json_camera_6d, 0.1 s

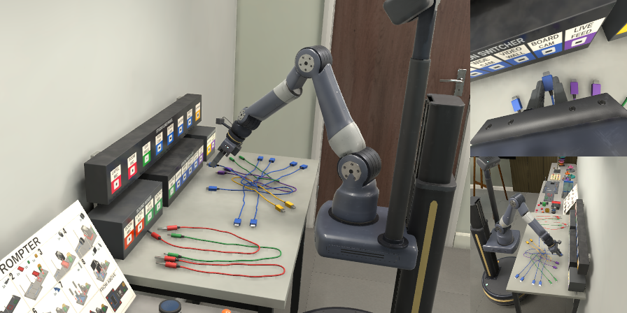R -78 23 1969, -58 72 39, 22 -32 92, 19. Base. Camera 758, 3 -94 -34
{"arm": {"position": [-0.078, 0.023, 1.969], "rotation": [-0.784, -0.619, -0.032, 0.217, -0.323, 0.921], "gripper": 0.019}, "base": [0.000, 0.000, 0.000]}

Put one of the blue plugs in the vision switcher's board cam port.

{"arm": {"position": [-0.097, 0.022, 1.988], "rotation": [-0.783, -0.622, -0.033, 0.219, -0.325, 0.920], "gripper": 0.000}, "base": [0.000, 0.000, 0.000]}
